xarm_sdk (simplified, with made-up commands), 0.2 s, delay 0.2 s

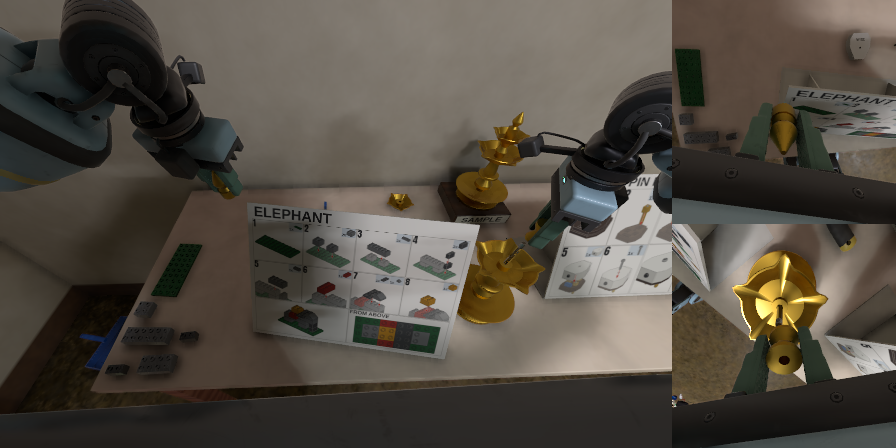R 413 -366 260, 0 0 -100, 85 -53 0, 29. L 484 157 330, 26 -8 -96, -30 -95 0, 25. Base. Head -3 49. Camera 155 -5 598, 66 -3 -75, -5 -100 0
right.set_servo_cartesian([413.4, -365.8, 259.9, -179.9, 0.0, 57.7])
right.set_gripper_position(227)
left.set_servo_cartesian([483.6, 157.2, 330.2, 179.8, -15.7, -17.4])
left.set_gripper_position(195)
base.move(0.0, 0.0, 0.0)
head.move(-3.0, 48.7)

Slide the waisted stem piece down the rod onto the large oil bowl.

right.set_servo_cartesian([415.1, -354.8, 247.9, -180.0, -0.1, 57.7])
right.set_gripper_position(3)
left.set_servo_cartesian([483.9, 157.9, 330.2, 179.8, -15.7, -17.4])
left.set_gripper_position(0)
base.move(0.0, -0.1, 0.0)
head.move(-3.1, 48.6)
